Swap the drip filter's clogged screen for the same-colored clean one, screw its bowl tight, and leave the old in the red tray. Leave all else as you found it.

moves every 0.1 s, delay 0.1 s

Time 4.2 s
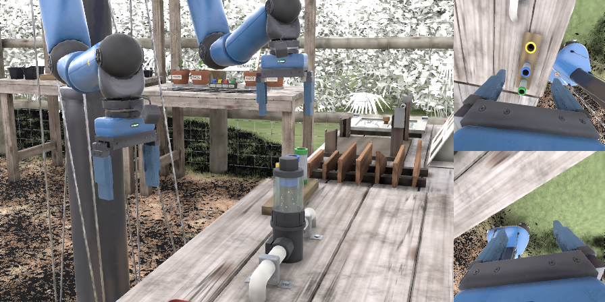C513 R459571490503600498436500423094e418519560 L534549566503600495406504534094e495517635

hold
B501497502
B505490506
B510480511
B515470517
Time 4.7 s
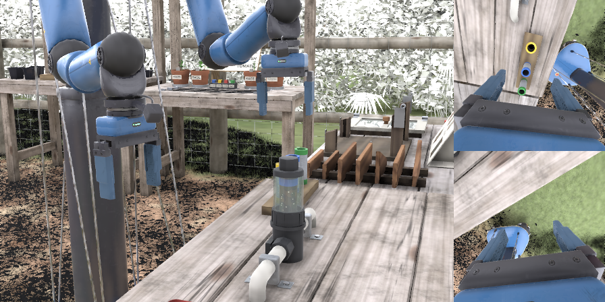C513 R461570487503600497438499422094e418519556 L534549564503600494405504532094e494517631

R499503495 B520462522
B524455526
B527449529
L500500499 B529446532
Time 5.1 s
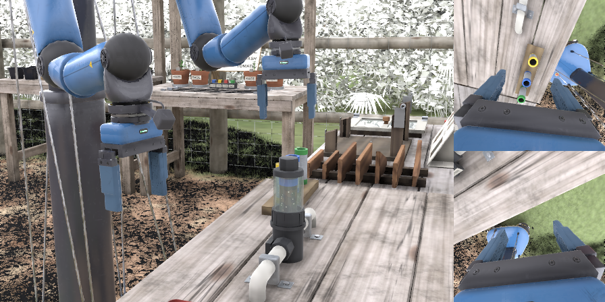C513 R466570471503600498443500418094e419519541 L534549553503600495403504526094e490517621

B531444533
B531443534
B530443533
B528446531
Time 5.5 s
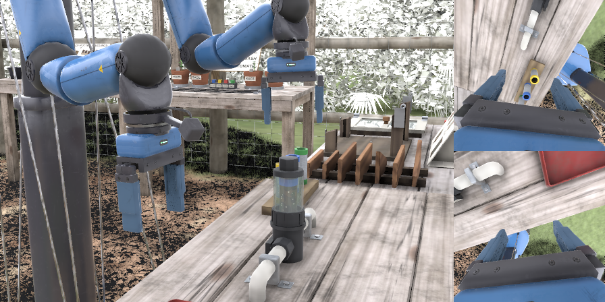C513 R477570449503600498452500412094e423519514 L536549537504600495401504515094e485517600

B525452528
B522458525
B519465521
B514473516
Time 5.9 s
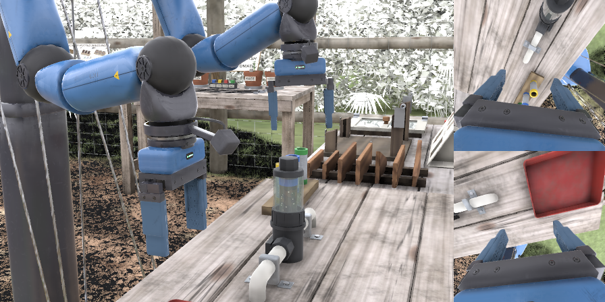C513 R486571430504600499459500409094e428519491 L538549523504600496400504507094e483517582

B508483510
B503493504
hold
hold
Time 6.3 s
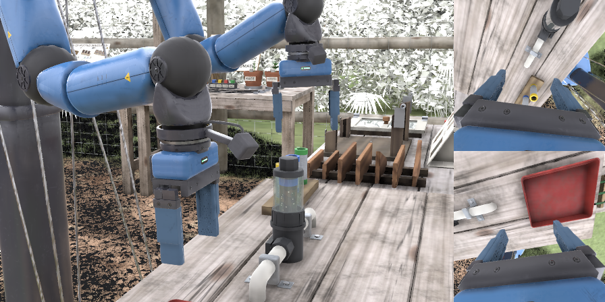C513 R490571426503600499461500408094e430519482 L539550520504600496400504505094e482517576

hold
hold
hold
R501500498500494500500 L500500496500506499500
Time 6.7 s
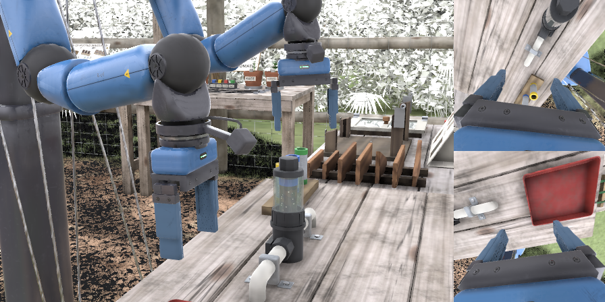C513 R490570427504600498461500408094e430519483 L539549521504600495400504505094e482517576

R501498500498486499495 L499500496500515498500
R502494503496474498500 L497499495501528499500
R503493504495465498492 L496498493502539499500
R505493503495460499500 L496498491503547499500
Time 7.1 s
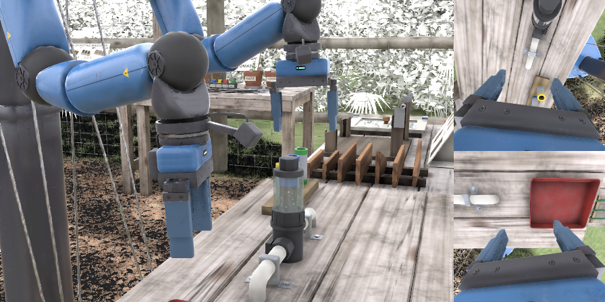C513 R491569427506600496490497401094e430519483 L538549519504600495407506536094e482517575

R505493502494457500500 L496500489503551499497
R505493501493456500496 L497500488502552498500
R505494501493457500492 L496499488502552498496
R505493502492457500500 L495499488502552499500
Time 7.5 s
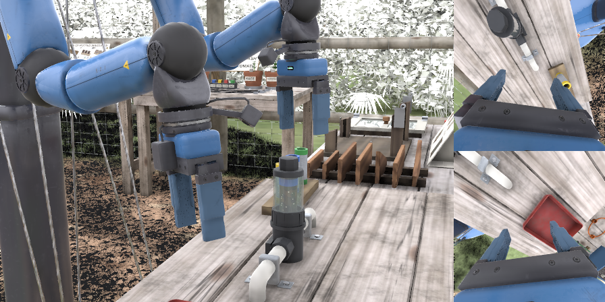C513 R493566428511599491552487416078e428520486 L537549514504600496458505591094e483515572

R504492502491457501496 L496499489502552499500
R504492502490457501500 L496499489502552499500
R505492503490457502496 L496500489501552499500
R505493503489457503500 L496500489501552499500
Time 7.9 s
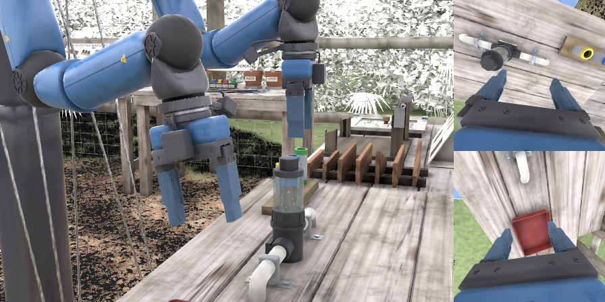C513 R495563429517598487592480467070e427521488 L535549509502600497536502593090e483513569

R505493501489458503497 L496499489502552499497
R505493501488458504500 L496499488502552499500
R505492502488458504496 L496500489501552499500
R504492503488460504500 L496500489501552499500
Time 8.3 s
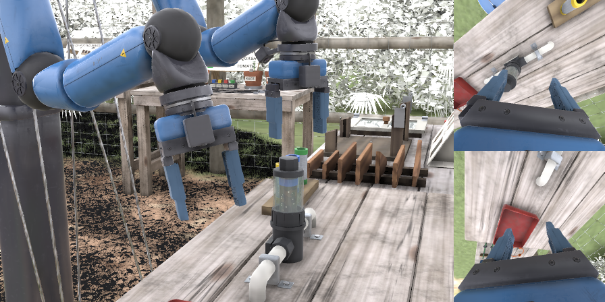C513 R497560429522596482593485533063e425522490 L533549504502600498592499540087e484511565

R504493502488463504500 L496499489501552499500
R503495502490472504500 L496499489501552499500
R502497501494482503500 L496500489501552499497
R501499500497492501500 L496500488501552500500
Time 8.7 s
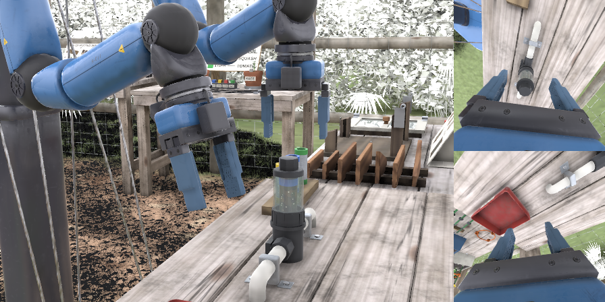C513 R499557430526594478565499576063e424523492 L531549498502600498588498453087e484509561

R500499499499498500500 L496500488501552500496
L496500489501552500500
L496500489500552500500
L496500489500552500500
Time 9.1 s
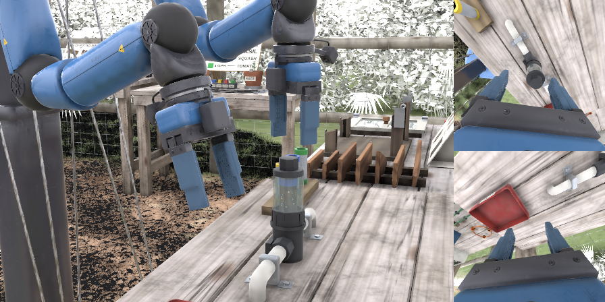C513 R499557430527594478563500578063e424523492 L530549493500600499528499404083e485507558

L496501489500552500500
L496502489500552500500
L496505489501550500497
L497513491500542500500
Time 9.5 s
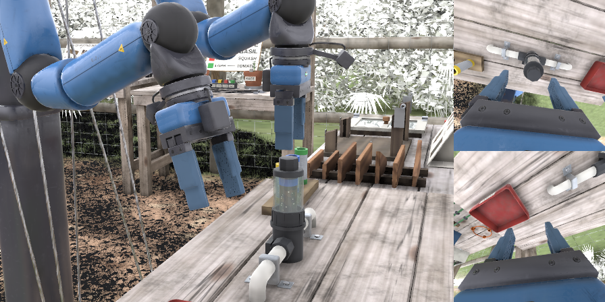C513 R499557430527594478563500577063e424523492 L528550489500600500460500408080e485505555

L498521493500531500500
R500500501 L499528497500516500500
L500530499
L500525501
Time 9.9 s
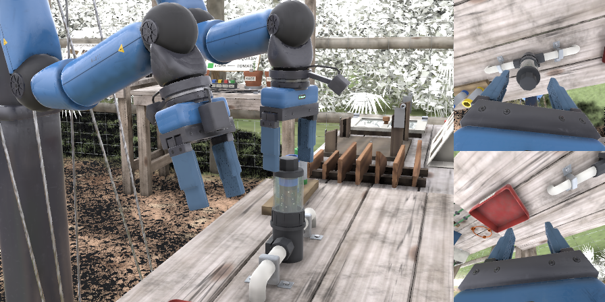C513 R499557430527594478563500577063e424523492 L528562486499600501429500430080e485503553

L500517501499500499500
L499509500
L499502500500500500500
hold
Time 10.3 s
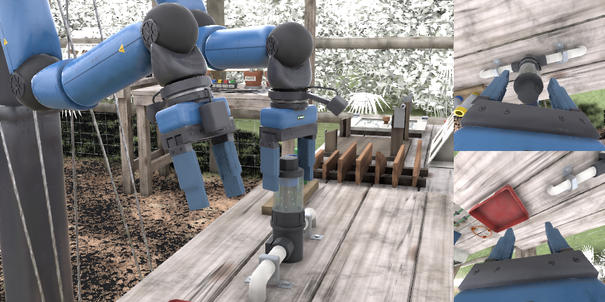C513 R499557430527594478563500577063e424523492 L528567486500600500429500430080e485504553

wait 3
L500500501
R500499501
hold
hold
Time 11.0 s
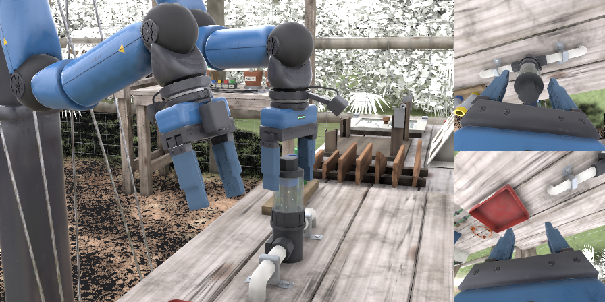C513 R499557430527594478563500577063e424523492 L528567486500600500429500430080e485504553

hold
L500498501
L500498502499500500460
L500499502499500500460
L500499501500500500460
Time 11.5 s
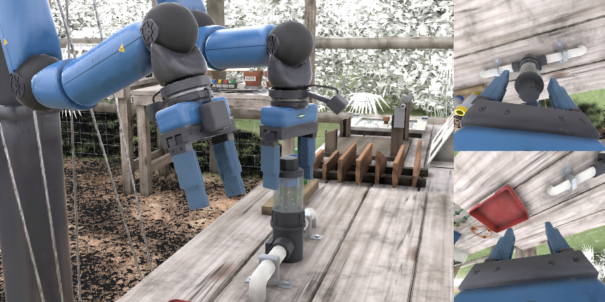C513 R499557430527594478563500577063e424523492 L528566487500600500429500430080e485504554

hold
L500499499500500500463
hold
hold
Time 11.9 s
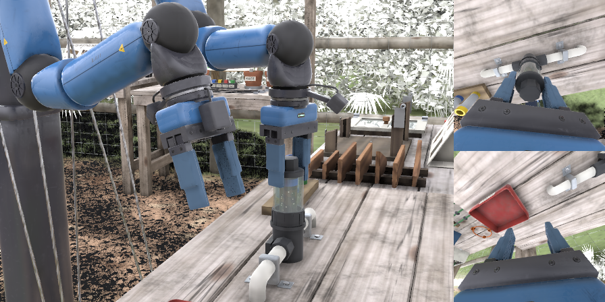C513 R499557430527594478563500577063e424523492 L528566487500600500429500430051e484504554

hold
L500500500500496500500
L500500500500477500500
L500499500500456500500
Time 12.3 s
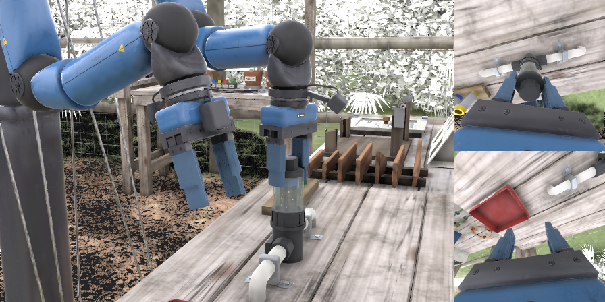C513 R499557430527594478563500577063e424523492 L528566487500600500439499421051e484504554

L501499501500447500500
L501499501500445500500
L501499501500445500500
L501499501500445500500
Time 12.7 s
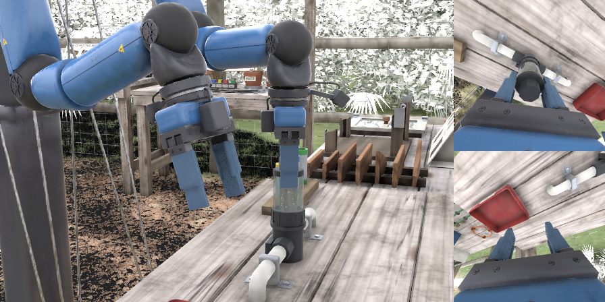C513 R499557430527594478563500577063e424523492 L528566487500600499506499400051e484504554

L501499501501445500500
L500499501501446500500
L500499501500446500500
L500499501500445500500
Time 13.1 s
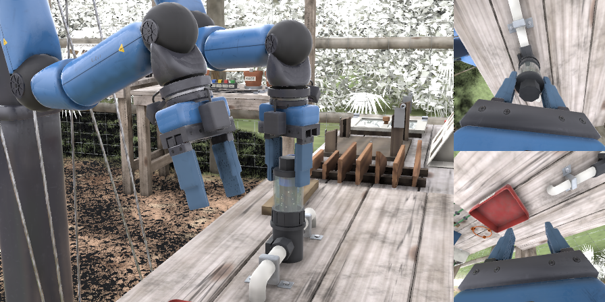C513 R499557430527594478563500577063e424523492 L528566486500600500578499437051e484504554

L500499502500445500500
L500499502500446500500
L500499502500446500500
L500499502500445500500
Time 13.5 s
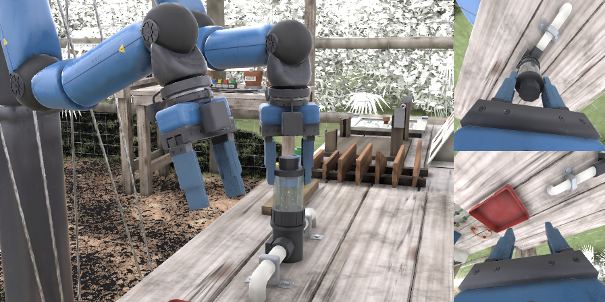C513 R499557430527594478563500577063e424523492 L528566486501600500599499515051e484504554

L500499502500445500500
L500499501500445500500
L500499501500446500500
L499499501500446500500
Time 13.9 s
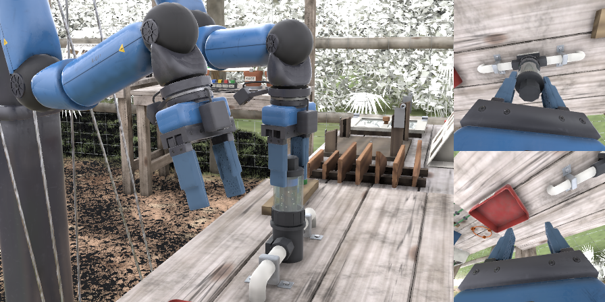C513 R499557430527594478563500577063e424523492 L528566487500600500546500589051e485504554

L499499501500445500500
L499499501500445500500
L499499501500445500500
L499499501500446500500
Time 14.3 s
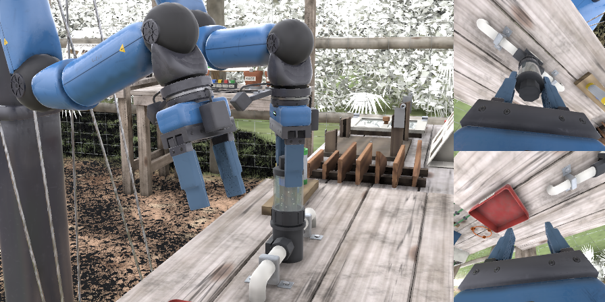C513 R499557430527594478563500577063e424523492 L528566487500600500475500597051e485504554

L499499501500446500500
L499499501500445500500
L500499500500446500500
L500499500500446500500
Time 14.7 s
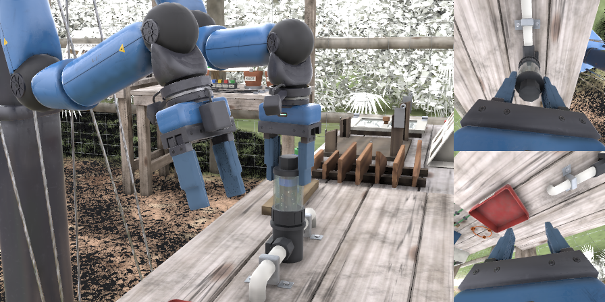C513 R499557430527594478563500577063e424523492 L528566487500600500412500547051e485504554

L500499500500446500500
L500499500500450500513
L500500500500469500500
L500500500500489500500
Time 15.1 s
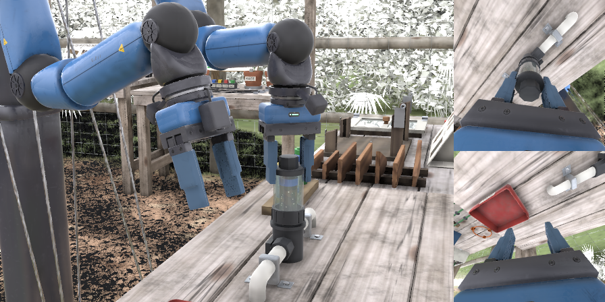C513 R499557430527594478563500577063e424523492 L528566487500600500403499474051e485504554

hold
hold
hold
L500499500500503500500
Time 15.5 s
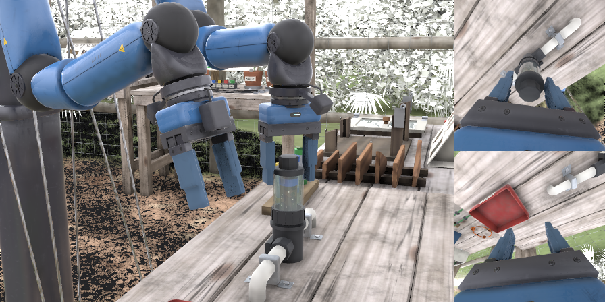C513 R499557430527594478563500577063e424523492 L528566487500600500405499470064e485504554

L500499500500519500500
L500499501500538500500
L499500501500549500500
L499500500500552500500
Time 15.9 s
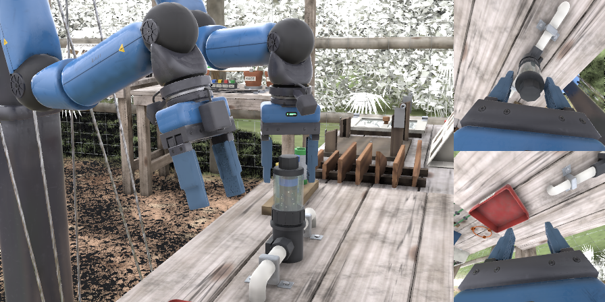C513 R499557430527594478563500577063e424523492 L528565487499600500400499509064e485504554

L500500500500554500500
L500500500500555500500
L500500500500554500500
L500499500500554500500
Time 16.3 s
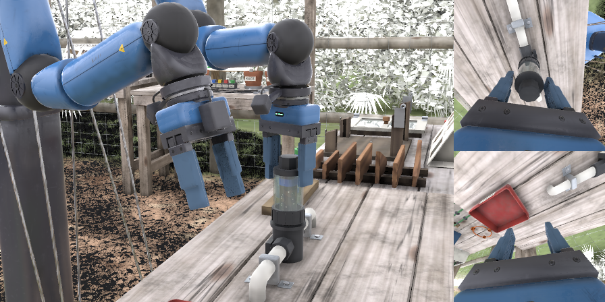C513 R499557430527594478563500577063e424523492 L528566487500600500439500579064e485504554

L500499500500555500500
L500500501500555500500
L500500501500554500500
L500500500500554500500
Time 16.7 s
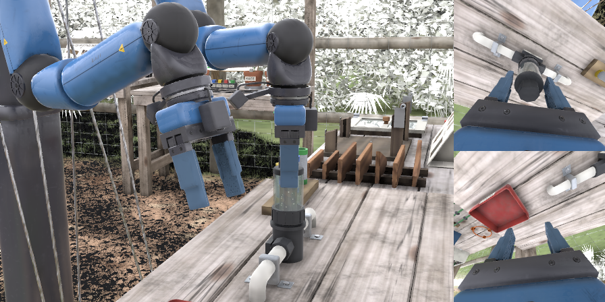C513 R499557430527594478563500577063e424523492 L528566487500600500518500598064e484504554

L500499500500554500500
L499499500500555500500
L499500500500555500500
L500500500500554500500
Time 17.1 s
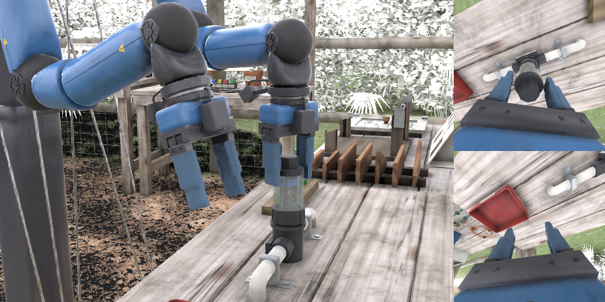C513 R499557430527594478563500577063e424523492 L528566487500600500585500553064e484504554

L500500500500554500500
L500499500500555500500
L500499500500555500500
L500500500500553500500
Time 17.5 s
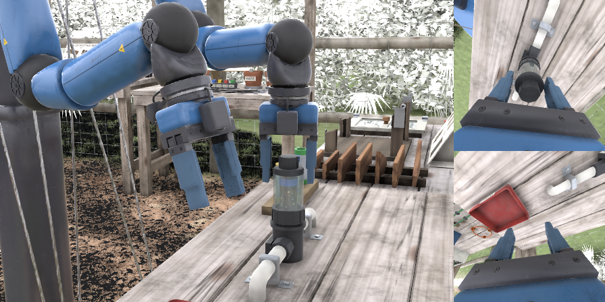C513 R499557430527594478563500577063e424523492 L528566487500600500593500463064e484504554

L500500500500550500500
L500499500500544500500
L500499500500527500500
hold
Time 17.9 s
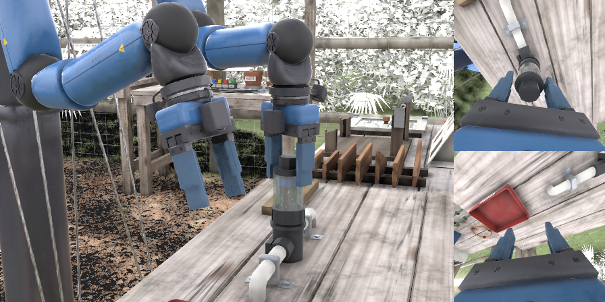C513 R499557430527594478563500577063e424523492 L528565487500600500555500416064e485504554

hold
L500500501500500499473
hold
L499500500500500500500
